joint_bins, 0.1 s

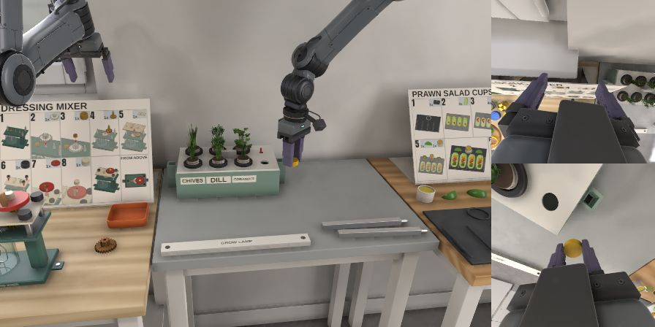R joints 51 53 -113 99 -37 -30 77, 271 -297 118, 0 0 -100, 76 -65 0, 34. L joints -21 6 -7 132 35 -91 -26, 356 270 332, 34 0 -94, 0 -100 0, 94. Torso joints 707. Base. Camera -758 -154 617, 89 -1 -45, 0 -100 1

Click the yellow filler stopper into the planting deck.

129 118 132 126 119 127 137 70 128 127 128 127 128 129 127 255 129 128 128 128
